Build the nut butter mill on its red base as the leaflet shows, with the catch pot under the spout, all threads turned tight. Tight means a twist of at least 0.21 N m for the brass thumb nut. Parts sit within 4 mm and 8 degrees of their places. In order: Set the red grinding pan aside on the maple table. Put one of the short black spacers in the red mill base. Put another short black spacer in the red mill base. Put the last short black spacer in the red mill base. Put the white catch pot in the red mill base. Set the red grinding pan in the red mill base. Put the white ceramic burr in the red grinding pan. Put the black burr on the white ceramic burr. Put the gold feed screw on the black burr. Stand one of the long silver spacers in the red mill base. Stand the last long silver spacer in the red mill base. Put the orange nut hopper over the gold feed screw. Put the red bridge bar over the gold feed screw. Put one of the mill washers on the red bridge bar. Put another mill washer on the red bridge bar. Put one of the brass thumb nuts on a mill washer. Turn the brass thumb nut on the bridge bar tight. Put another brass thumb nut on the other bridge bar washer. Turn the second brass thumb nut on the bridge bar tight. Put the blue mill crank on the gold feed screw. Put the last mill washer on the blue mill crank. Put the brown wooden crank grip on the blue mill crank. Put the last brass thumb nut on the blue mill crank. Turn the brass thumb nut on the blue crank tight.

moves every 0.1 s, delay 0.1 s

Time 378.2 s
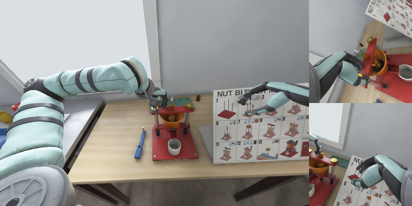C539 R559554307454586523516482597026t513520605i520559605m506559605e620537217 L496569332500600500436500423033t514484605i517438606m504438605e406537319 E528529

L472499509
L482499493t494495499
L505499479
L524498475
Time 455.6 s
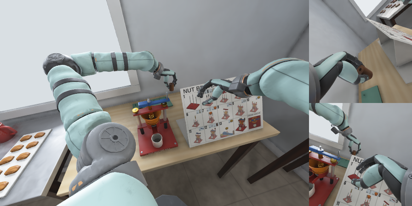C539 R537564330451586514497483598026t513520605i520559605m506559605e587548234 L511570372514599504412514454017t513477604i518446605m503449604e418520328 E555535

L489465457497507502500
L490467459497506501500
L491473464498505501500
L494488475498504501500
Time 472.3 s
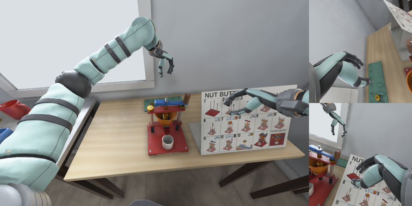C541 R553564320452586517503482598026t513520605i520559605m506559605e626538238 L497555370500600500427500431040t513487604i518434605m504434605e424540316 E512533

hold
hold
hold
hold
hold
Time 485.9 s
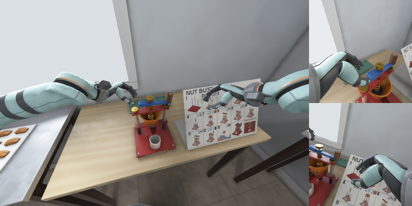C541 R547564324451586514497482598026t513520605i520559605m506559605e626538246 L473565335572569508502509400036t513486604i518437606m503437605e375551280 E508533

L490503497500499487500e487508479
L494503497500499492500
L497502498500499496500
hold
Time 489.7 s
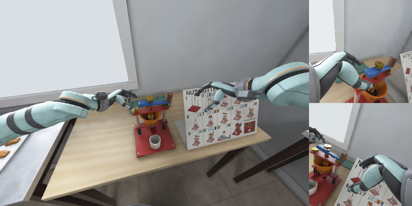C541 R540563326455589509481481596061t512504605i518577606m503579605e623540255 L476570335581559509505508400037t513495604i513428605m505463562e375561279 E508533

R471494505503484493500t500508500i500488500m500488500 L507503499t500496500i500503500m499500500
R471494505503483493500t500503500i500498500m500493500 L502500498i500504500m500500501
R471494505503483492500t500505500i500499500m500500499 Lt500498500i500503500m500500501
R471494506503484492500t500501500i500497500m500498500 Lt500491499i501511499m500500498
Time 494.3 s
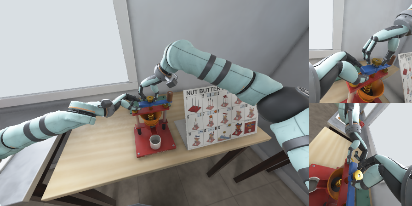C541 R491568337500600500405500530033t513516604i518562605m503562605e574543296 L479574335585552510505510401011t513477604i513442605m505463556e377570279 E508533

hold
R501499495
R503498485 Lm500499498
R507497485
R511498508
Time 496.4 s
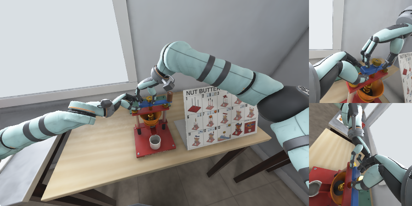C541 R489568333500600500405500530035t512515604i518562605m503562605e575542295 L479574334585552510505511401012t513477604i513442605m505462552e376570279 E508533

R512499531
R497500524
R486499505
R483498480
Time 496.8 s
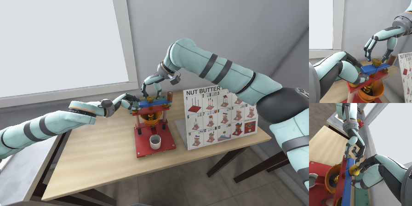C541 R492568342500600499405500530033t513517604i518563605m503562605e571543296 L479574335585552510505510401012t513477604i513442605m505462552e376570278 E508533

R490498466
R504498471
R515498491t505506500
R518498517t501502500
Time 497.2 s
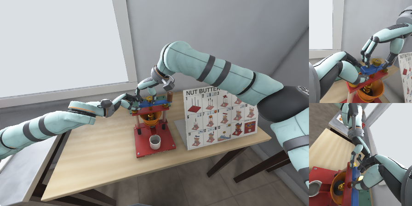C541 R489568332500600500405500530035t512515604i518562605m503562605e575542295 L479574334585552510505510401012t513477604i513442605m505462552e376570279 E508533

R512499531
R497500524
R486499506
R483498480
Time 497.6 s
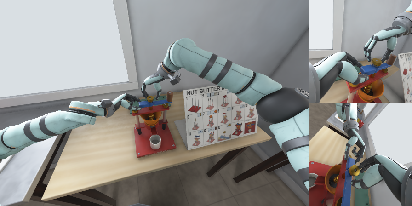C541 R492568341500600499405500530033t513517604i518563605m503562605e573543296 L479574335585552510505510401012t513477604i513442605m505462552e377570279 E508533

R490498466
R504498471t506505500 L501498498
R515498490t506507500
R518499517t502502500
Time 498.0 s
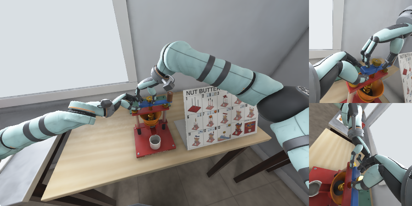C541 R489568332500600500405500530035t512515605i518562605m503562605e575542295 L479574334585552510505510401012t513477604i513442605m505462552e376570279 E508533

R513499532
R497500524t499500500
R485499505
R483498480
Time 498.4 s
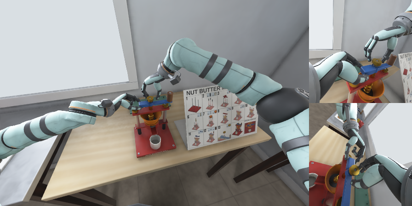C541 R493568341500600499405500530033t513517605i518563605m503562605e573543296 L479574335585552510505510401012t513477604i513442605m505462552e377570279 E508533

R491498466e510495497
R504498471t506505500e515494496
R515498490t505506500e515500496
R518499517t501502500
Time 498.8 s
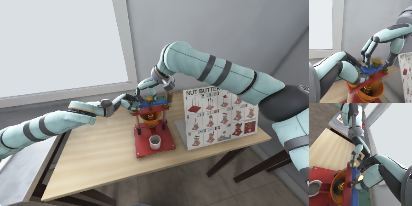C541 R489568332500600500405500530035t512515605i518562605m503562605e575541295 L479574335585552510505511401012t513477604i513442605m505462552e376570279 E508533

R512499532
R498499525
R486499506
R483498480
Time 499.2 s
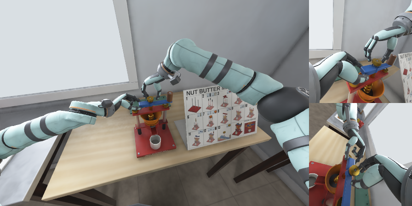C541 R493568341500600499405500530033t513517605i518563605m503562605e573543296 L479574335585552510505510401012t513477604i513442605m505462552e377570279 E508533

R490498465
R504498471t506505500 Lt499491497i502511497
R515498491t505506500
R518499517t502502500
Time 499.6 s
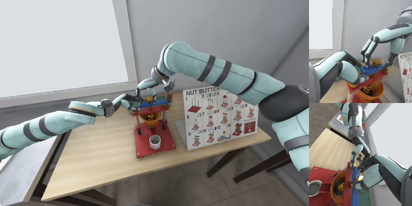C541 R489568332500600500405500530035t512515605i518562605m503562605e575542295 L479574335585552510505511401012t513477604i513442605m505462552e376570279 E508533

R512499531
R498499525t499500500
R486499506i500497500
R483498480i500499500
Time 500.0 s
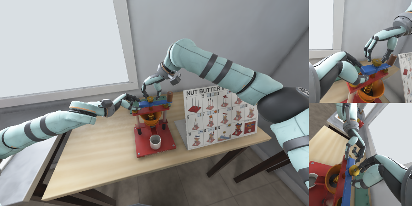C541 R493568342500600499405500530033t513517605i518563605m503562605e573543296 L479575335585552510505510401012t513477604i513443605m505462552e377570279 E508533

R490497465
R504497471t506504500
R515498490t506507500
R518499517t502502500
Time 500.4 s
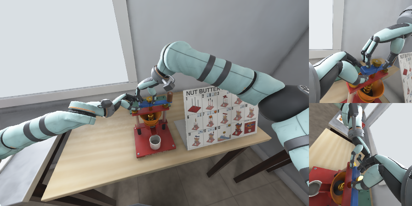C541 R489568332500600500405500530035t511515605i518562605m503562605e575542295 L479574335585552510505510401012t512477604i513443605m505462552e376570279 E508533

R512499532
R497500525
R486499506
R484498480
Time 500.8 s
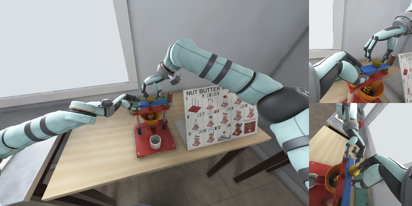C541 R491568342500600499405500530033t513517605i518562605m503562605e571543296 L479574335585552510505510401012t512477604i513443605m505462552e377570278 E508533

R490497468
R501498484
R509499504t505507499
R509500508t501502500
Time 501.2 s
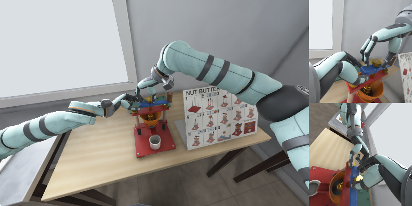C541 R489568336500600500405500530034t513515605i518562605m503562605e574542296 L479574335585552510505511401012t513477604i513443605m505462552e377570279 E508533

hold
hold
hold
Lt501491498
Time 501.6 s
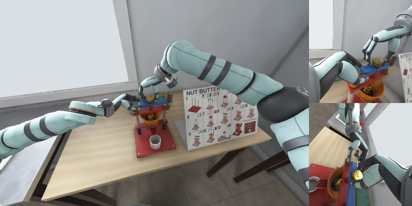C541 R491568337500600500405500530033t513516605i518562605m503562605e574543295 L479574335585552510505510401012t512477604i513443605m505462552e377570279 E508533

hold
hold
hold
R503498488
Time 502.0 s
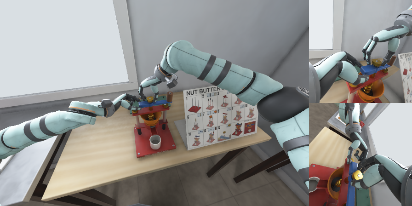C541 R491568337500600500405500530033t513516605i518562605m503562605e574543295 L479574335585552510505510401012t513477604i513443605m505462552e377570279 E508533

R505497481
R510497501
R511498525
R500500526
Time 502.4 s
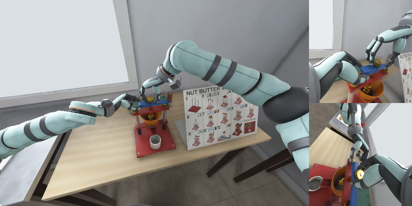C541 R493568337500600500405500530035t513516605i518563606m503565606e577542295 L480574335585552510505511401012t514477604i513443605m505462552e377570279 E508533

R487500512
R483499486
R488498466
R501497469
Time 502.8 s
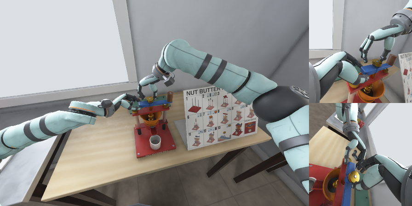C541 R489568337500600500405500530039t507511605i518562605m503562605e571542296 L479575335585552510505510401012t513477604i514443605m505462552e377570278 E508533

R514498485t506507499
R518499512t502503500
R515499531t500501500
R501499528
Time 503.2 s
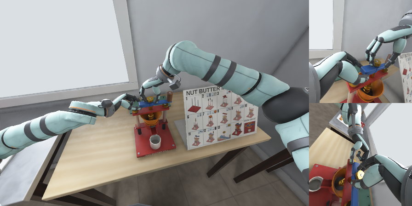C541 R493568337500600500405500530034t513517605i518563606m504565606e577543295 L479574335585552510505511401012t514477604i513443605m505462552e377570279 E508533

R487499511
R483499485
R488498466
R501498469t505503500e515495496
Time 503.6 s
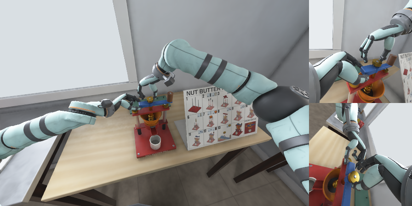C541 R489568337500600500405500530038t507511605i518562605m503562605e571542296 L479574334585552510505510401012t513477604i514443605m505462552e377570278 E508533

R513498485t506507500
R518498512t502502500
R515499531
R501500527
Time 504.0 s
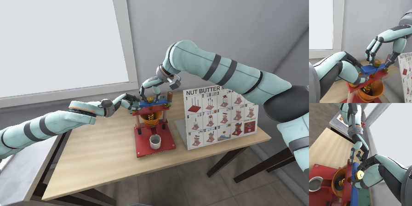C541 R493568337500600500405500530034t513517605i518563606m504565606e577541295 L479574335585552510505511401012t514477604i513443605m505462552e377570279 E508533

R487499511
R483498485
R488498466
R501498469
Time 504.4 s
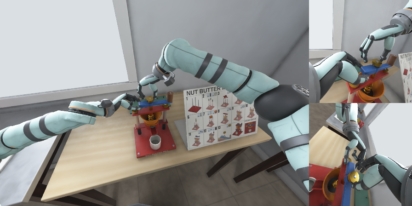C541 R488568335500600500405500530039t509511605i518562605m503562605e573541295 L479574334585552510505510401012t513477604i514443605m505462552e376570278 E508533

R514498485t505507500
R518499512t501503500
R515499531t500501500
R501499527
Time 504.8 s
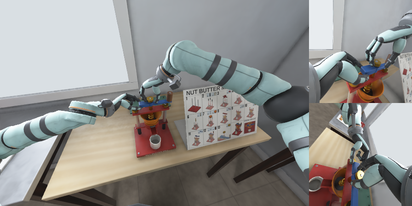C541 R493568337500600500405500530034t513517605i518563606m504565606e577542295 L479574335585552510505511401012t514477604i513443605m505462552e377570279 E508533

R487499511
R483498485
R488498466
R501498469
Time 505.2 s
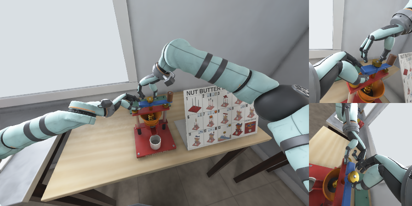C541 R489568337500600500405500530038t507511605i518562605m503562605e572542295 L479574334585552510505510401012t513477604i514443605m505462552e377570278 E508533

R513498485t506507499
R518498512t502502500
R515499531
R501500527
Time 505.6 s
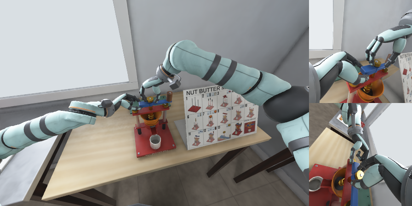C541 R493568337500600500405500530034t513517605i518563606m504564606e577542295 L479574335585552510505510401012t514477604i513443605m505462552e377570279 E508533

R487499510
R483498484
R488498466
R501498469
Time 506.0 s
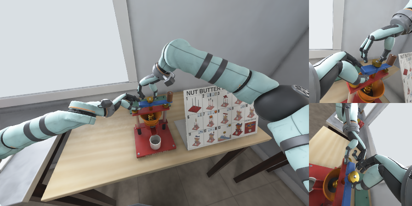C541 R489568337500600500405500530039t508511605i518562605m503562605e572542295 L479574334585552510505510401012t513477604i514443605m505462552e377570278 E508533

R513498486t505507499
R518498512t501503499
R515499530t500501500
R500499526
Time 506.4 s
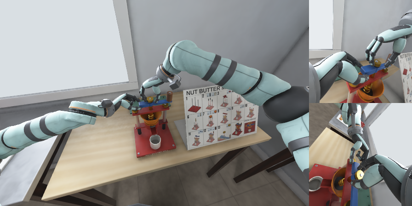C541 R493568337500600500405500530034t513517604i518563606m504565606e577542295 L479574335585552510505510401012t513477604i513443605m505462552e377570279 E508533

R487499510
R483498485
R488498466
R501498469
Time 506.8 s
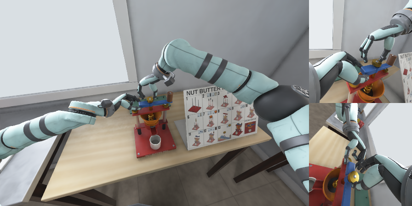C541 R488568335500600500405500530039t506510605i518562605m503562605e573541295 L479574334585552510505510401012t513477604i513443605m505462552e376570278 E508533

R513498484t508507500
R518498511t502502500
R515499530
R500499527
